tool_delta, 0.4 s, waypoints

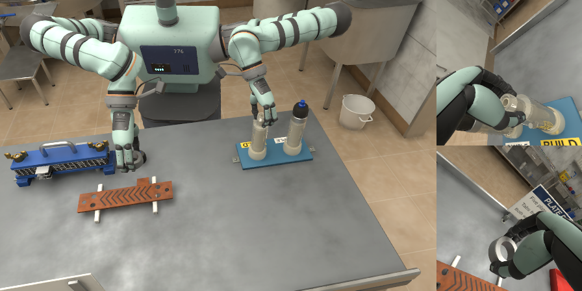R -196 509 447, 0 100 0, -6 0 -100, 37, tips 13 14 104, 18 64 105, 4 64 105. L 108 554 622, 1 100 0, -58 0 82, 24, tips 12 -21 104, 18 -58 105, 3 -57 105. Base. Camera 711, -1 72 69, 100 1 0

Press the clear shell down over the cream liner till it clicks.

R500500500500500500485t501519496i500489498m500492498 L511509459500500508537t500519500i500482500m500481500 B500500500
